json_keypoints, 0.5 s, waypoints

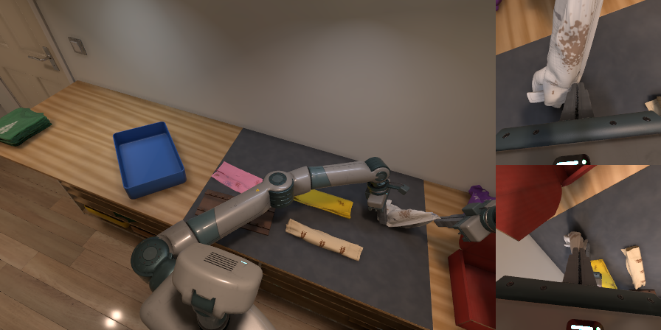R 686 -378 1113, 37 30 -88, -89 38 -25, 3. L 738 -257 929, 7 -45 -89, -100 -8 -4, 3. Base. Camera -25 -127 1820, 55 38 -74, 60 -80 3
{"right": {"points": [640.8, -413.5, 1218.8, 695.6, -381.8, 1116.3, 675.5, -373.3, 1110.6]}, "left": {"points": [729.6, -203.4, 1036.2, 726.2, -258.0, 928.7, 748.8, -256.2, 929.5]}, "base": [0.0, 0.0, 0.000]}

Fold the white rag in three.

{"right": {"points": [657.3, -428.6, 1256.7, 713.3, -395.3, 1155.2, 690.7, -388.8, 1147.8]}, "left": {"points": [707.8, -169.4, 1112.5, 715.7, -223.3, 1004.9, 740.0, -221.1, 1008.4]}, "base": [-0.1, 0.0, 0.000]}
